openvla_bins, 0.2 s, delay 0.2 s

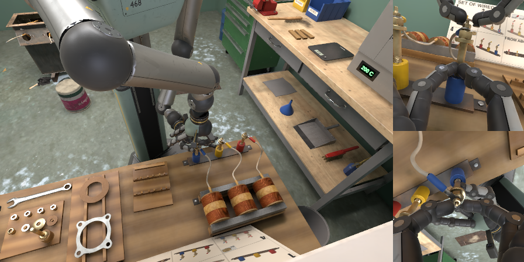R 2 50 793, -4 61 79, -99 -11 3, 9, tips 0 -14 129, 23 101 130, 0 12 130, -23 99 132. L -5 73 851, 43 57 -70, -90 24 -36, 0, tips 0 7 144, 23 -96 134, 0 -6 148, -23 -95 135. Base. Camera 762, 3 -64 -77

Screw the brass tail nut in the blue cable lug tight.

128 129 128 131 73 57 17 128 128 128 128 128 128 128 128 128 128 127 130 128 128 128 128 128 128 1 128 128 128 128 128 128 128 128 128 128 128 128 128 128 128
